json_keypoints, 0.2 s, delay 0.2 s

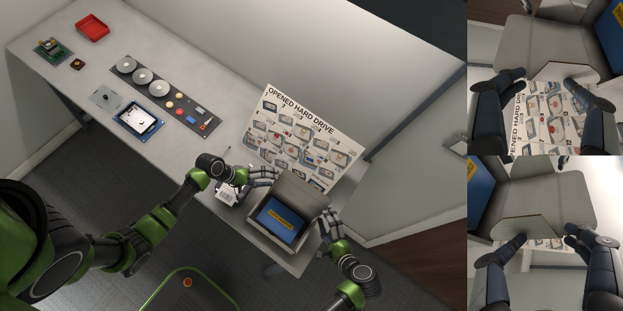R 608 -160 1037, 59 80 -14, 13 8 99, 59, tips 0 -38 146, 12 38 147, -12 38 147. L 604 58 1037, 61 -78 -14, -14 7 -99, 59, tips 0 38 146, 12 -38 146, -12 -38 146. Base. Camera 205 -35 2034, 35 23 -91, 62 -78 5
{"right": {"points": [537.9, -255.7, 1054.5, 603.0, -163.2, 998.2, 613.5, -156.9, 1076.3], "thumb": [0.0, -38.2, 145.7], "index": [11.5, 37.9, 146.6], "middle": [-11.5, 38.0, 146.6]}, "left": {"points": [530.9, 150.8, 1053.7, 599.0, 60.4, 997.7, 609.7, 54.6, 1075.6], "thumb": [0.0, 38.0, 145.7], "index": [11.5, -37.9, 146.3], "middle": [-11.5, -37.9, 146.4]}, "base": [0.0, 0.0, 0.000]}

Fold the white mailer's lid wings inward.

{"right": {"points": [552.3, -258.5, 1059.7, 603.8, -162.4, 995.6, 648.0, -176.0, 1060.0], "thumb": [0.0, -38.4, 146.2], "index": [11.5, 38.4, 146.6], "middle": [-11.5, 38.4, 146.6]}, "left": {"points": [545.0, 154.0, 1058.1, 599.9, 58.9, 995.3, 644.0, 75.3, 1059.9], "thumb": [0.0, 39.3, 146.0], "index": [11.5, -38.7, 146.4], "middle": [-11.5, -38.0, 146.5]}, "base": [0.0, -0.1, 0.000]}
